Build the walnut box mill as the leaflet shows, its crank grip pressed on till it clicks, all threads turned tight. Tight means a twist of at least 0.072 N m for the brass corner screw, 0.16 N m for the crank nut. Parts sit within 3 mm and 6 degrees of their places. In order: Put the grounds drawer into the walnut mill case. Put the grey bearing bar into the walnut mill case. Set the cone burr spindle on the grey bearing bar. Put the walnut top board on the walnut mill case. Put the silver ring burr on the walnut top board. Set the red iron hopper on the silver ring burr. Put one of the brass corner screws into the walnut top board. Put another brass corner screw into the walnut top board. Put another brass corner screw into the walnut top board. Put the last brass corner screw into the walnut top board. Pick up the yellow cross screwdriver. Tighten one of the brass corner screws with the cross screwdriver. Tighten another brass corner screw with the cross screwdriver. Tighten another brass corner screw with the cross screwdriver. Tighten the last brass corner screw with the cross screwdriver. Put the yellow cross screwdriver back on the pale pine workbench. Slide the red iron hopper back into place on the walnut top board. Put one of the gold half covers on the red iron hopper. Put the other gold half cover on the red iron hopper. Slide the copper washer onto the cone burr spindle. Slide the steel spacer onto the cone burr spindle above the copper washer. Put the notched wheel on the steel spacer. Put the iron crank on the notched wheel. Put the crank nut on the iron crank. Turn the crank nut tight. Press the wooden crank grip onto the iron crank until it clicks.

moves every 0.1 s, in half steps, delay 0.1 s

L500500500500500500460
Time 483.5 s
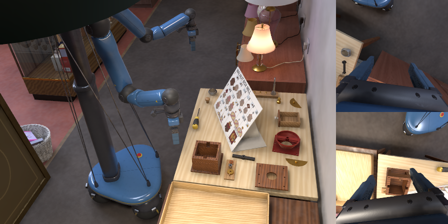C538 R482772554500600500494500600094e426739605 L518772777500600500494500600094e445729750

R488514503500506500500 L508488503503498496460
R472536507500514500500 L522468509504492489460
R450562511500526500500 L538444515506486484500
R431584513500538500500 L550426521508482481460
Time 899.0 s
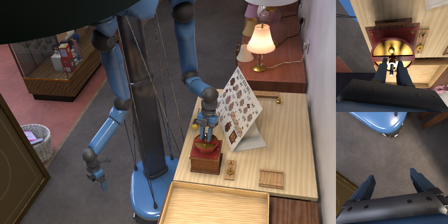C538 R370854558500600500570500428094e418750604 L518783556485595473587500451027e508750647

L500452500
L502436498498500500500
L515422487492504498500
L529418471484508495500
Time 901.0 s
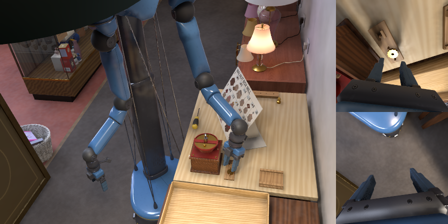C538 R370854558500600500570500428094e418750604 L544814534479597484560500420043e524737614

L500500502500500500500
L500500500
hold
L500504500
L500522500
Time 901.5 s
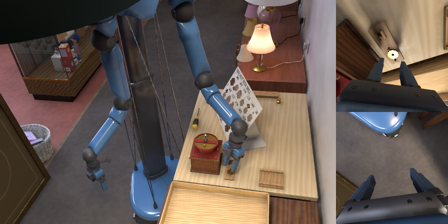C538 R370854558500600500570500428094e418750604 L545814535479597484560500420043e525737614

L500542500
L500542500
L500532500
L500516500
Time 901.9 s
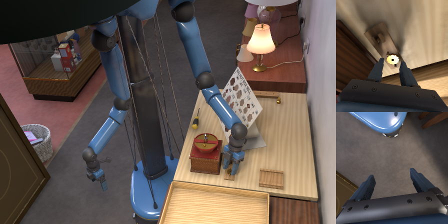C538 R370854558500600500570500428094e418750604 L545822535479596484560500420043e526735611

hold
hold
L500500500500500500460
L500502500500500500460
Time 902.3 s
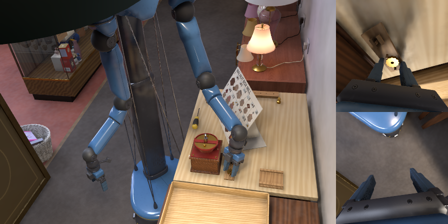C538 R370854558500600500570500428094e418750604 L544823535479597484560500420043e526735611

L500502500500500500460
hold
L500500500500500500465
hold
